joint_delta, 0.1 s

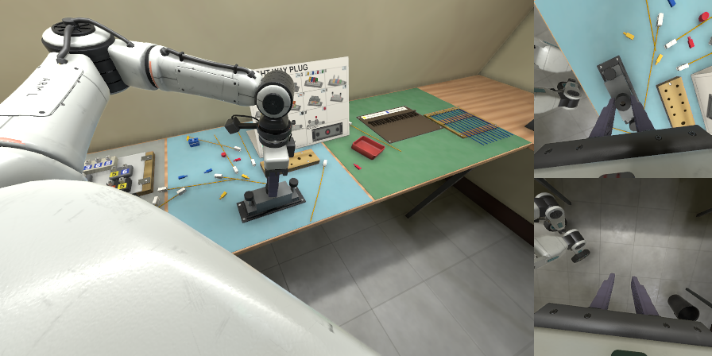R joints 99 86 -88 115 -85 100 -19, 360 -421 147, 0 0 -100, 74 -67 0, 38. L joints 102 47 -105 116 95 -82 -167, 404 188 87, 0 0 -100, 81 59 0, 34. Torso joints 283. Base. Head 31 50. Camera 136 40 486, 55 34 -76, 52 -85 0

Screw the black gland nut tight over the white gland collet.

L500500500500500500522510 B500500500 E500500
